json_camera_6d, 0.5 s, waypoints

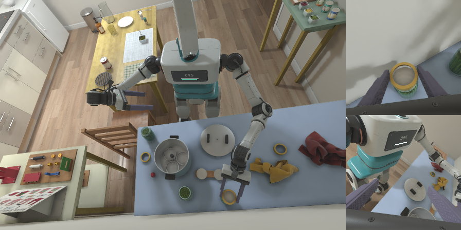R -141 -77 923, 87 0 49, 40 57 -72, 128. L 289 420 879, -11 94 33, -92 -22 31, 71. Base. Camera 1161, -19 -46 -87
{"right": {"position": [-0.141, -0.077, 0.923], "rotation": [0.283, -0.821, -0.495, 0.400, 0.570, -0.717], "gripper": 0.128}, "left": {"position": [0.289, 0.420, 0.879], "rotation": [-0.367, 0.270, -0.890, -0.923, -0.221, 0.314], "gripper": 0.071}, "base": [0.000, 0.000, 0.000]}

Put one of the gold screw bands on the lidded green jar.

{"right": {"position": [-0.141, -0.077, 0.923], "rotation": [0.283, -0.821, -0.495, 0.400, 0.570, -0.717], "gripper": 0.128}, "left": {"position": [0.293, 0.426, 0.894], "rotation": [-0.373, 0.269, -0.888, -0.920, -0.228, 0.318], "gripper": 0.062}, "base": [0.000, 0.000, 0.000]}
